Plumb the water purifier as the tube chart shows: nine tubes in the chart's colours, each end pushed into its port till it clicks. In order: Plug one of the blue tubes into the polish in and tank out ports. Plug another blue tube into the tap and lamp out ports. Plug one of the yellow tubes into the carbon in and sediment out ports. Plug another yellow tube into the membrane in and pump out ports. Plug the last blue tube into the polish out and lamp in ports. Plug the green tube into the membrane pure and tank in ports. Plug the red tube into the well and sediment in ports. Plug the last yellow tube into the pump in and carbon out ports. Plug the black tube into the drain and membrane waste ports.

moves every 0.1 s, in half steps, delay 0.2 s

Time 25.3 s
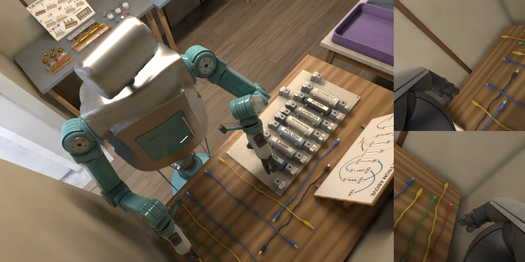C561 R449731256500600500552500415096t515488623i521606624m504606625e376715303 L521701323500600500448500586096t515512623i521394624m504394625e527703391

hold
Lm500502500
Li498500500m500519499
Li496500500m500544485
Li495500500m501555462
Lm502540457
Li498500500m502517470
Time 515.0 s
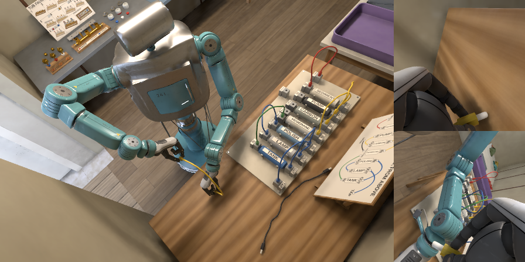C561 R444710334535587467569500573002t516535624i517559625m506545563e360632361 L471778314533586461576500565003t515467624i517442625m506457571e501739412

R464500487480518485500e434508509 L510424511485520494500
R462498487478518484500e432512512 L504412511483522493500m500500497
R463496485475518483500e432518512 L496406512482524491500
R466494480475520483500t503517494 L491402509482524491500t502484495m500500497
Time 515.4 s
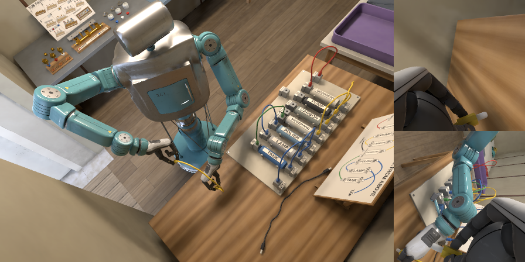C561 R438710331538579452576502565003t515534624i517558625m506545563e349633362 L473764315531581449583503555003t515467624i516442625m506456568e509738415

R473492475475520483500 L489402510482524491500
R482488470475520483500 L489402510481522494500m500499498
R486486471478518484500 L489404510481522494500
R491486473480516485500 L488402508482524491500
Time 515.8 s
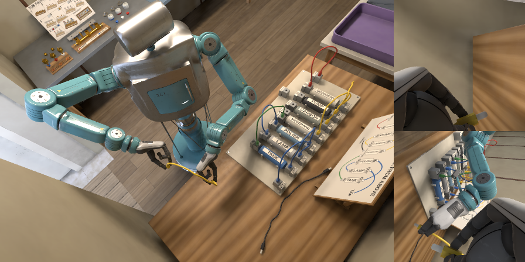C561 R431707325539563433585502553003t515534624i517558625m506545563e335638364 L471742317525571434592504539003t515467624i516442625m506456564e517733414

R494492481486512490500 L488402508482524491500
R496494489492506494500 L489404510481524494500
R498496494497502497500 L491412509483522493500
L492424507485518494500
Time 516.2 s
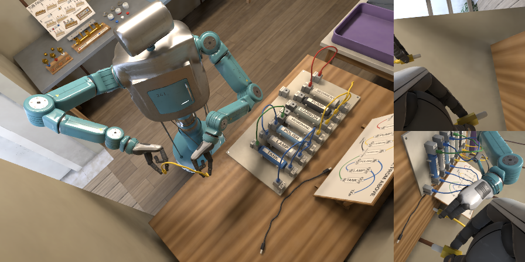C561 R429705320537551422590501543003t515534624i517558625m506545563e329645364 L468721319516559421597503522003t515467624i516442625m506455564e523725410

L495444504490512495500
L497466503493508498500
L498484501
hold
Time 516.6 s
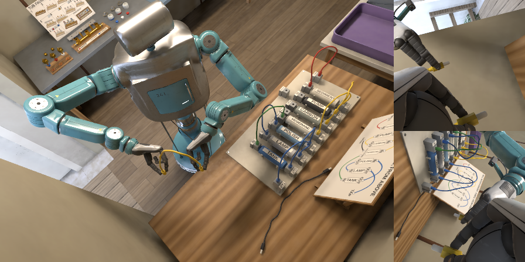C561 R429704320537550422590500543003t515534624i517558625m506545563e328646364 L466706320509551414599500510003t515467624i516442625m506455564e526718406

hold
hold
Rt504517494
hold
hold
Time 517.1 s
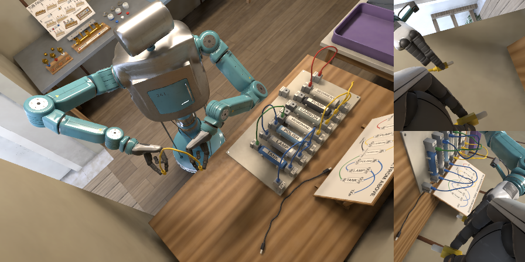C561 R429704320537550422590500543003t515534624i517558625m506545563e328646364 L466704320508550414600501509003t516467624i516442625m506455564e527717406

hold
hold
hold
hold
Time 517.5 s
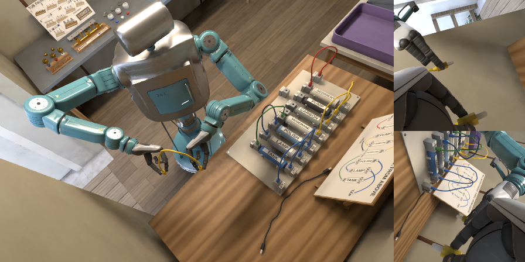C561 R429704320537550422590500543003t516534624i517558625m506545563e329646364 L466704320508550414600501509003t516467624i516442625m506455564e527717406

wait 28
B499502501
B497508506
R503500501 B492516513
B488525520
B484533526
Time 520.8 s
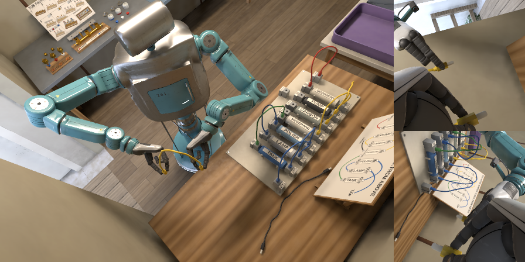C561 R431704320538550422590500543003t516534624i517558625m506545563e330646364 L467705321509550414599500510003t516467624i516442625m506455564e528717407

B480539532
B477545536
B474550540
B472554544
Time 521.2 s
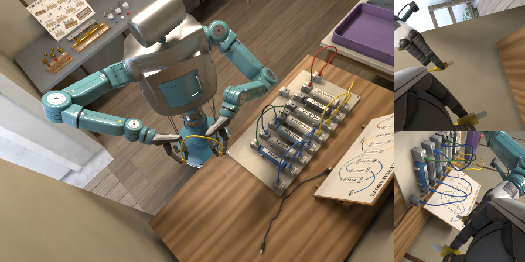C561 R453704332544550425586500550003t516534624i517558625m506545563e349646368 L489705336515550415598500518003t516467624i516442625m506455564e543717426

B470557547
B469559548
B469559548
B470558547
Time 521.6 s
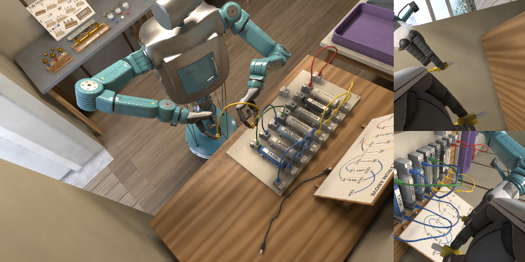C561 R488704356553550432579500562003t516534624i517558625m506545563e380646377 L524705365527550418595501531003t516467624i516442625m506455564e564717462

L498500501 B471556545
B473553543
B475549540
B477544536
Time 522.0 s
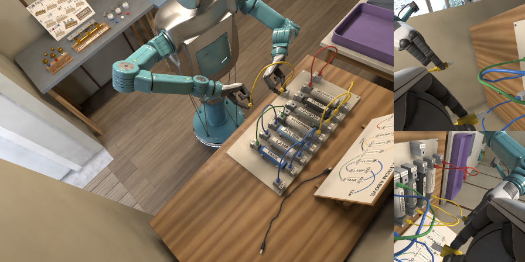C561 R522704388563550440569500572003t516534624i517558625m506545563e412646393 L556705402538550422590501545003t516467624i516442625m506455564e582717503

B481537530
B485530525
B489523519
B493515512
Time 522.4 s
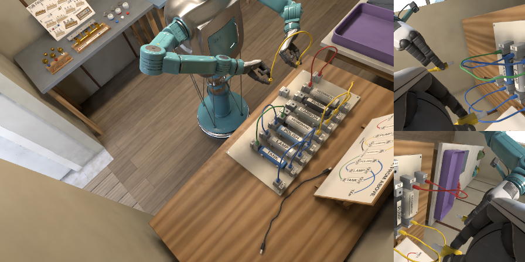C561 R545704416569550448560500580003t516534624i517558625m506545563e435646408 L577704433547550427584501554003t516467624i516442625m506455564e591717537

B497507505
hold
hold
hold
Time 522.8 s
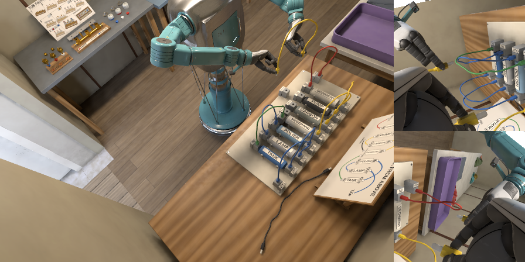C561 R552704426571550450557500582003t516534624i517558625m506545563e443646414 L584704445550550429582501558003t516467624i516442625m506455564e593717549

hold
hold
hold
hold
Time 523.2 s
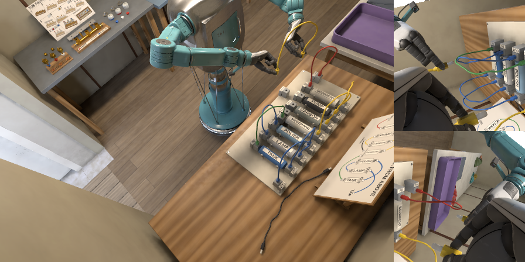C561 R552704425571550451557500582003t516534624i517558625m506545563e443646413 L583705444550550429582501558003t516467624i516442625m506455564e593717549

hold
Re497508497
Re493520492
Re491524491
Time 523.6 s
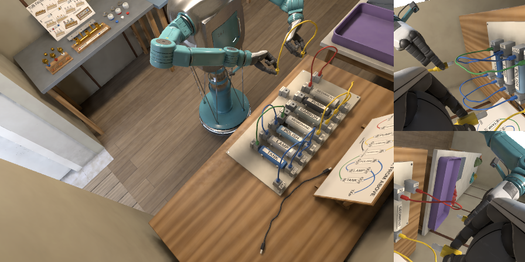C561 R552704426571550451557500582003t516534624i517558625m506545563e443646413 L583705444550550429582501558003t516467624i516442625m506455564e593717549

Re491524491
R500500500e491526491
Re492532490
Re492534490
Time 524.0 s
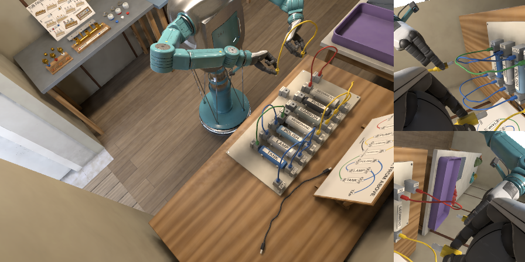C561 R552704426571550451557500582003t516534624i517558625m506545563e441650412 L583705444550550429582501558003t516467624i516442625m506455564e593717549

Re491534491
Re491538491
Re488546489
Re495550491
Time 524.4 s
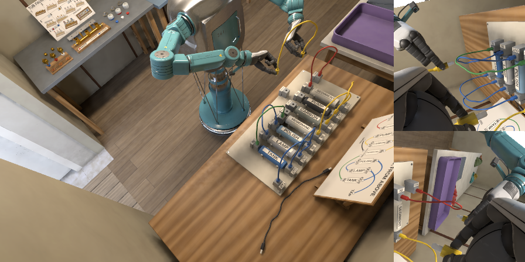C561 R552704426571550451557500582003t516534624i517558625m506545563e439657410 L583705444550550429582501558003t516467624i516442625m506455564e593717549

Re493552492 Le501500502
Re494554494
Re499558496
Re497562497
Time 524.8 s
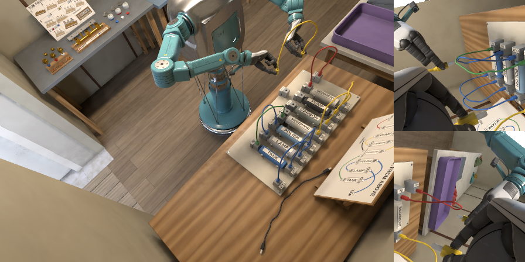C561 R552704426571550451557500582003t516534624i517558625m506545563e437667408 L583705444550550429582501558003t516467624i516442625m506455564e593717549

Re500562500
Re505560503
Re506564504
Re509568508 Lt500484494m500500499
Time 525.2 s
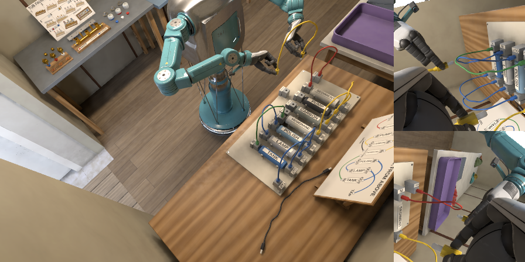C561 R552704425571550451557500582003t516534624i517558625m506545563e437680407 L583705444550550429582501558003t516467624i516442625m506455564e593717549

R500500500e513570513
R500500500e510556511
Re506528506
hold
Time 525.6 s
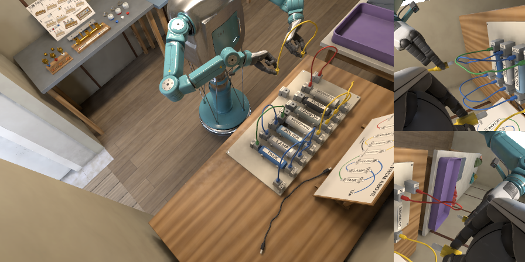C561 R552704426571550451557500582003t516534624i517558625m506545563e439694409 L583704444550550429582501558003t515466624i516441625m506455563e593717549

hold
hold
hold
hold
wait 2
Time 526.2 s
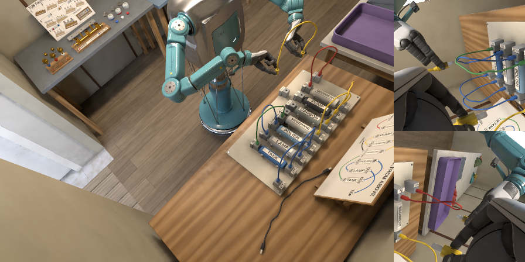C561 R552704426571550451557500582003t516534624i517558625m506545563e440698410 L583705444550550429582501558003t515466624i516441625m506455563e594717549

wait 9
Lt502485495
hold
hold
hold
hold
hold
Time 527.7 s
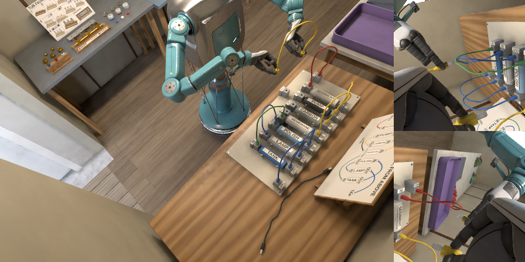C561 R552704426571550451557500582003t516534624i517558625m506545563e440698409 L583705444550550429582501558003t515466624i516441625m506455563e594717549

hold
hold
Rt503518494i502485494
hold
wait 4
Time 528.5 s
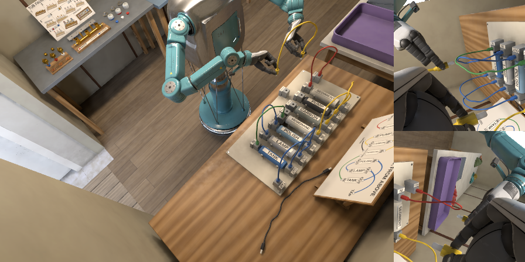C561 R552704426571550451557500582003t517534624i516559625m506545563e440698409 L583705444550550429582501558003t515466624i516441625m506455563e594717549

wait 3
R499510503 L498510501
R497522505 L497522503
R492540509 L496538506
R491556511 L496554506498500501500
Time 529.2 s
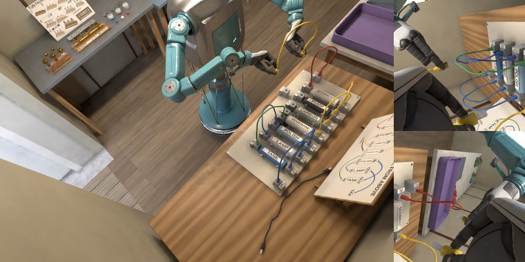C561 R552704426571550451557500582003t517534624i516559625m506545563e439698410 L583705444550550429582501558003t515466624i516441625m506455563e593718549

R491572511 L494570506
R496580508497502499500 L492580507
R504582499 L495584504498502501500
R513580489 L500584500
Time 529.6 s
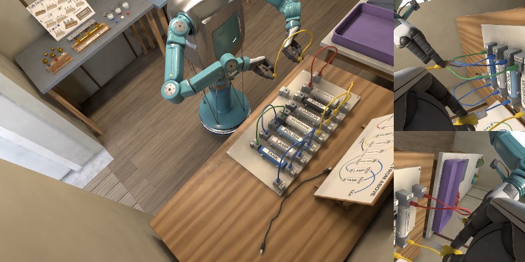C561 R550717428571550451557500582003t517534624i516559625m506545563e436704412 L582716446550550429581501558003t515466624i516441625m506455563e591723554

R522578478 L510582492
R527576472497500499500 L518578484497500499500
R528572470 L523574475
R528566472 L527574474e488510489
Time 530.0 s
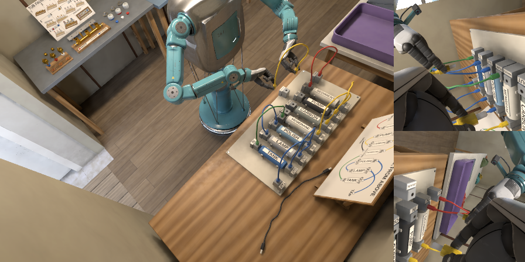C561 R553734426571549449558500582003t517534624i516559625m506545563e436711415 L582734445549549428582502557003t515466624i516441625m506455563e586730560

R525552475 L529568473e492504482
R520538478 L527562472498500501500e497498480
R514524485 L523548475e501494478
R509514491 L519536481e502494480
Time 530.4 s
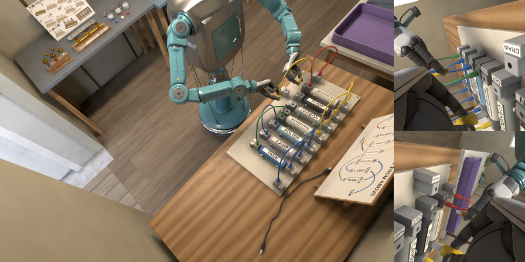C561 R559748419572548449558501582003t517534624i516559625m506545563e441714416 L588750440549548428582502557003t516466624i516441625m506455563e584732558

L515522487e501496485
L508512493
R500500500t501517494i502484494 L503504497
hold
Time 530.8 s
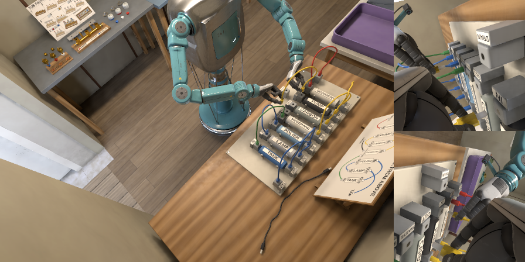C561 R561752417572548449558501582003t517534624i516559625m506545563e444714416 L592759435549548427582503557003t516466624i516441625m506455563e584730554

hold
L500500500
hold
hold
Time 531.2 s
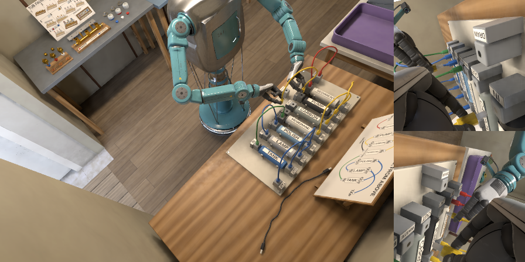C561 R561752417571548449558501582003t516534624i516559625m506545563e444714416 L593759435549548427582503557003t516466624i516441625m506455563e584730553

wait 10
L500508500501502497500
L499516498
L501516497501500497500
L500514500
L501514502
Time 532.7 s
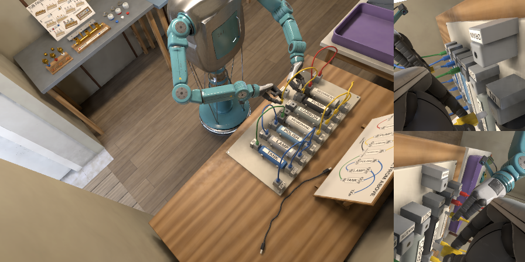C561 R561752417571548449558501582003t516534624i516559625m506545563e444714416 L593761435549548427582502557003t516466624i516441625m506455563e584730553

L501512502
L500512500
L501514502
L501516504
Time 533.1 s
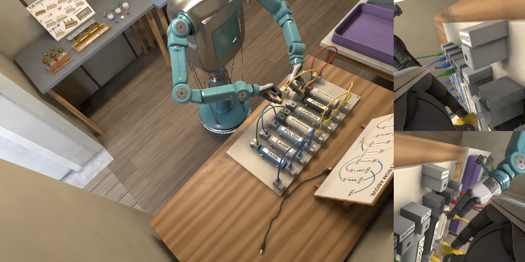C561 R561752417571548449558501582003t516534624i516559625m506545563e444714416 L593764435550547427582501557003t516466624i516441625m506455563e584731553

L502518506
hold
hold
hold
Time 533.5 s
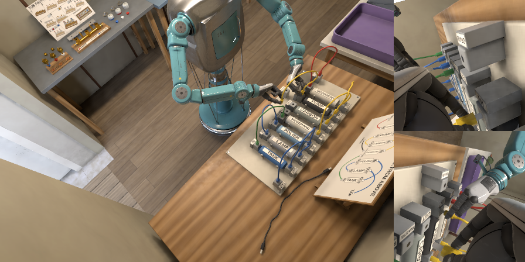C561 R561751417572548449558501582003t516534624i516559625m506545563e444714416 L593765435550547427582501557003t515466624i516441625m506455563e584731553

hold
hold
hold
hold
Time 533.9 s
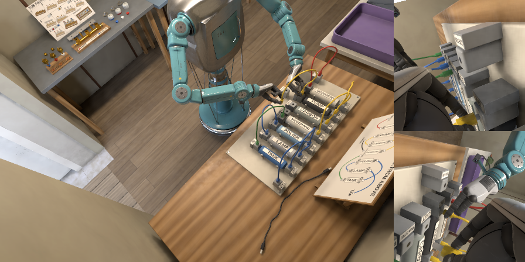C561 R561752417572548449558501582003t516534624i516559625m506545563e444714416 L593765435550547427582501557003t515466624i516441625m506455563e584731553

L503506501t501493498i501509497
Rt501517494 L503504501t500501500i500501500
L500502500i500499500
L500496500503500501500t500501500i500499500
L499484498511502507500t500502500i500498500
L501474496519502513500
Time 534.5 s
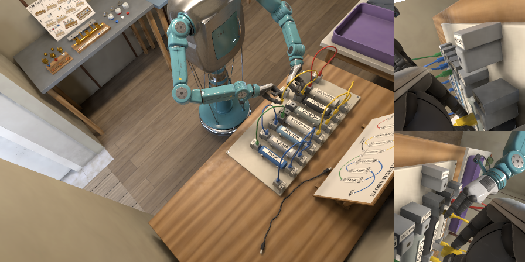C561 R561752417571548449558501582002t516534624i516559625m506545563e444714416 L593766435550547427582501557006t514468624i515440626m506455563e584731553

L501472496523500513500
L501476497521500512500
L502486499513500508500i500498500m500500502
Lt501500500
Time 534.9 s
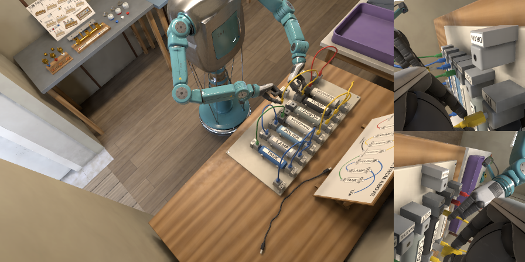C561 R561751417571548449558501582002t516534624i516559625m506545563e444714416 L593762435545559433583500556008t514470624i516438626m506455563e586727550

L500500500m500501507
Lt501501501m500501504
Lt500499501i500504500m500501508
Lt500496501i500506500
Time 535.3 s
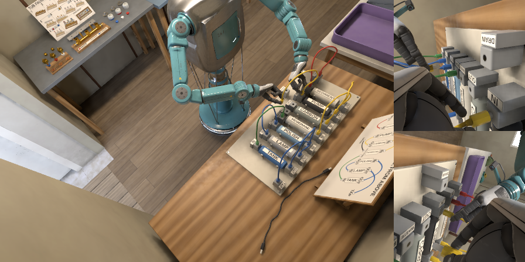C561 R561752417571548449558501582002t516534624i516559625m506545563e444714416 L593760435543565437583500556009t515470624i516436626m507456566e587725548

Lt500494500i500507500
Lt500494500i501507500
Lt500494500i501507500
Lt500494499i501507499
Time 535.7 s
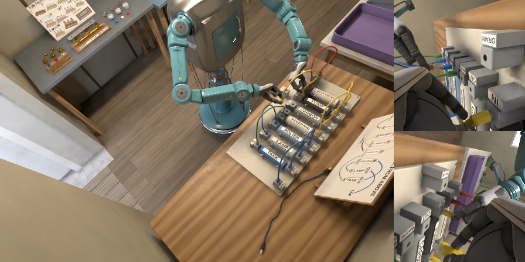C561 R561752417571548449558501582002t516534624i516559625m506545563e444714416 L593760435543565437583500556005t515468625i516440626m507457573e587725548

hold
Lt501490497i502510497m500500499
Lt501487496i502514495m500500497
Lt501486496i502515495
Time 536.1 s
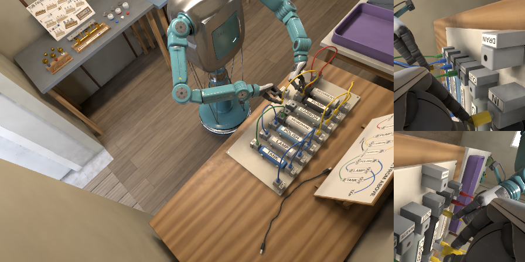C561 R561752417571548449558501582002t516534624i516559625m506545563e444714416 L593760435543564437583500556000t515464625i516445626m507457573e587725548

Lm500500497
Lm500500497
Lt501485495m500500497
L502504499m500500497
L503508501
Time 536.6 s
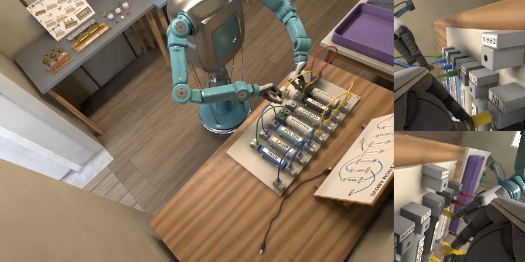C561 R561752417572548449558501582002t516534624i516559625m506545563e444714416 L593760435543564437583500556000t515464625i516447626m507457569e587725548

L503516503m500500497
L504522505
L504528507
L505534509m500499498
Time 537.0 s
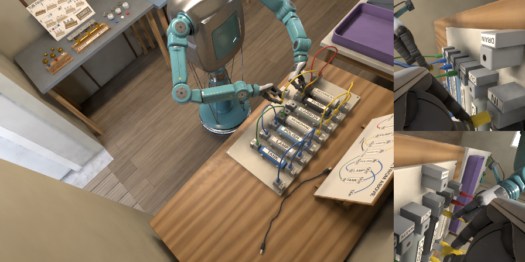C561 R561751417572548449558501582002t516534624i516559625m506545563e444714416 L593760435543564436583501556000t514464625i516447626m507457566e587725548

L505536509
L505540509
L507540508
L507540508
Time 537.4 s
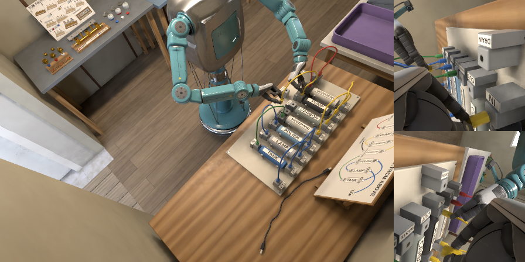C561 R561751417572548449558501582002t516534624i516559625m506545563e444714416 L593761435543563435583501556000t513464625i516446626m507456564e587726549

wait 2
L508530506t503489497i502513496
L506528506t503498499i501502499m500500504
L506522504504500501500t503509499i499488500m500502508
L503516503t503513500i499484500m500502508
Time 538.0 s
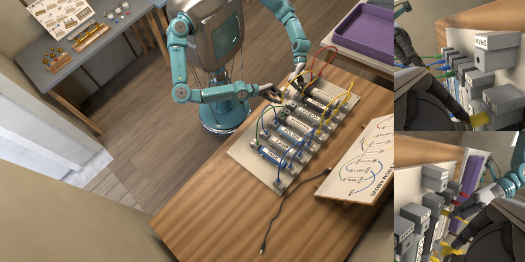C561 R561751417572548449558501582002t516534624i516559625m506545563e444714416 L593762435543562435583502556000t512463625i516445626m507456563e586727549

L499508504502500499500t501512500i499482498m500500506
L494488502i500490497m500500502
R503500503 L487478513t500502500i500499499m500499502
R510502505 L482478523498502501500i500503500
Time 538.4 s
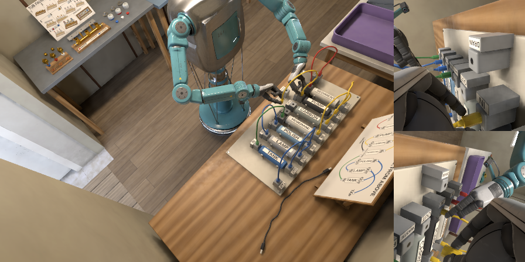C561 R561752417571548449558501582002t516534624i516559625m506545563e444714416 L593764436543563435583501556015t515474624i515431626m507457572e586727550

R522508509499500498500 L484476539
R532510515t500517494 L485470551
R542512520497500499500 L491464562
R547514522 L499464568
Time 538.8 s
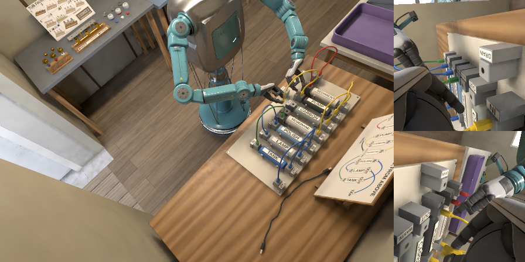C561 R564752418572547449558501582002t516534624i516559625m506545563e446716417 L590759441542563434583502555018t515476624i515429625m507457574e588727555

R549518520 L513464571
R545520515499500498500 L525464568
R534520506 L530468559
R523518499 L531476549
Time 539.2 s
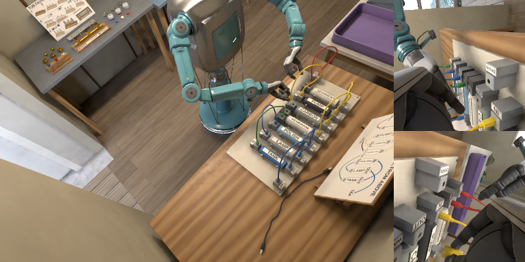C561 R572755422572546448558501582002t514535624i516559625m506545563e455720420 L589752453542563434583501555018t515476624i515430625m507457574e591724570

R515514495 L526484534
R509510497t503517494 L517490520
R503506497 L507496508
hold
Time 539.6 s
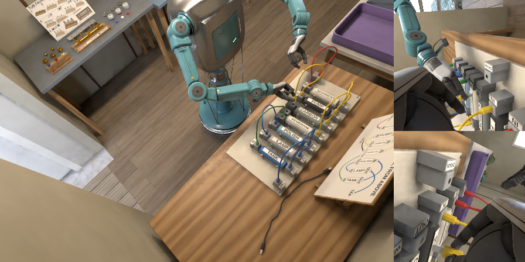C561 R579759423573546448558501582002t514535624i516559625m506545563e461721422 L596746466542563434583502555018t515476624i515430625m507457574e595718580

L500500500
hold
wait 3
R498504501504500501500
R498506501509500501500
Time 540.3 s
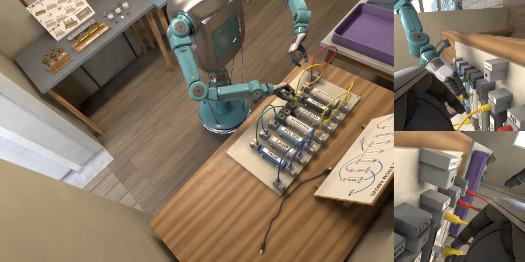C561 R580760422573545448558501582002t514535624i516559625m506545563e462721422 L597745467542563434583502555018t515476624i515430625m507457574e595717582

R498508501513500500500t504517494
R498508501513500500500
hold
hold
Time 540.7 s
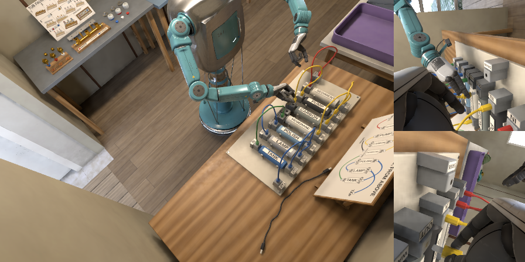C561 R579761423572549452558495582002t515535624i516559625m506545563e462719421 L597745467542563434583502555018t515476624i515430625m507457574e595717581

hold
hold
R500500500497500503500
R500500500496500506500
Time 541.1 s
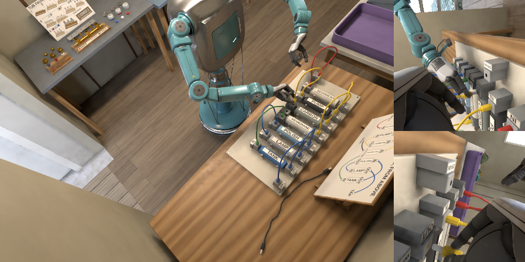C561 R579762423572550453558494582002t515535624i516559625m506545563e463718420 L597745467542563434583502555018t515476624i515430625m507457574e595717581

R500506500497500503500
R502510499
R500512500
R500512500
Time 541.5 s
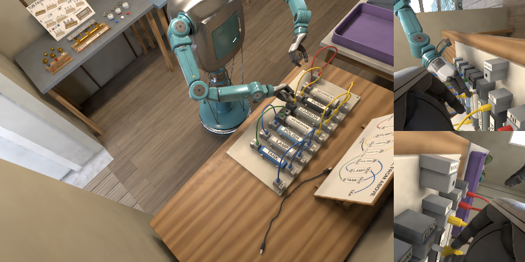C561 R579762422571551451558497582002t515535624i516559625m506545563e463718421 L597745467542563434583502555018t515476624i515430625m507457574e595717581

R498512501
R497514499
R497516497
R497518497
